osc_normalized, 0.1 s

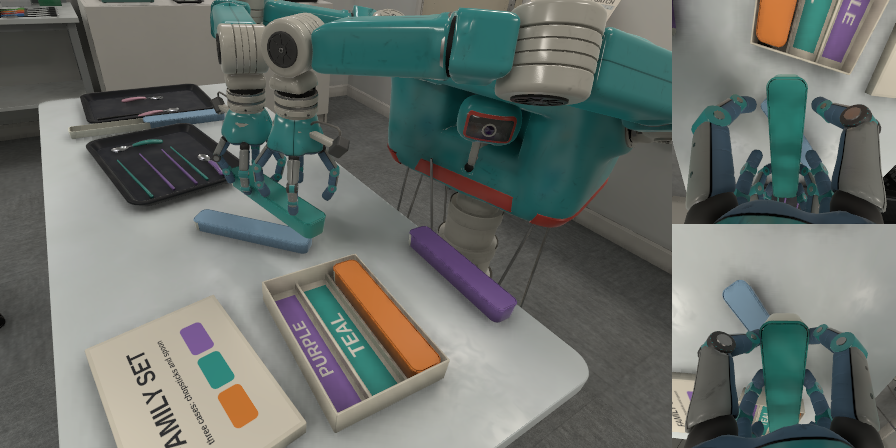R 471 -218 102, 1 0 -100, -70 71 0, 57, tips 0 -35 122, 36 0 122, 0 35 123, -35 0 122. L 469 -99 130, -1 -1 -100, 71 70 -1, 80, tips 0 47 123, 47 0 123, 0 -47 123, -47 0 123. Base. Camera 827 325 455, -60 -56 -57, -71 70 6

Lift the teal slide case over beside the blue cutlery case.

[0.000, 0.000, 0.000, 0.000, 0.000, 0.000, 0.33, 0.000, 0.000, 0.000, 0.000, 0.000, 0.000, 0.000, 0.000, 0.000, 0.000, 0.000, 0.000, 0.002, -0.002, -0.051, 0.000, 0.000, 0.000, -0.30, 0.000, 0.000, 0.000, 0.000, 0.000, 0.000, 0.000, 0.000, 0.000, 0.000, 0.000, 0.000, 0.003, 0.000, 0.000]
